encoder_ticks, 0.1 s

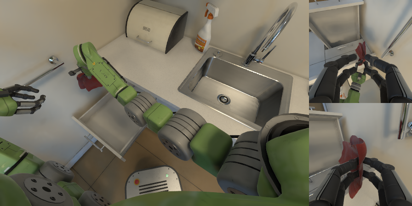R joints -37 63 -6 54 154 85 156, 694 267 967, 51 37 -77, 62 47 63, 0, tips 19 -4 146, 18 11 144, -18 8 145, -18 -6 146. L joints 51 -16 85 69 105 -145 -110, 475 408 1055, 67 -27 -70, 67 63 40, 18, tips 18 17 147, 18 -17 146, -18 -17 146, -18 17 146. Torso joints 636. Camera 102 -10 1470, 54 -10 -84, -17 -98 0
1622,2767,1983,2658,3803,3017,3820,0,19,-4,146,18,11,144,-18,8,145,-18,-6,146,2624,1862,3012,2831,3240,402,793,18,18,17,147,18,-17,146,-18,-17,146,-18,17,146,636

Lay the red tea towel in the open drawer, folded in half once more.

1619,2790,1965,2616,3821,2945,3874,0,19,28,123,18,-31,114,-18,-33,113,-18,36,112,2623,1862,3013,2830,3240,402,794,18,18,17,146,18,-18,147,-18,-17,146,-18,16,147,636
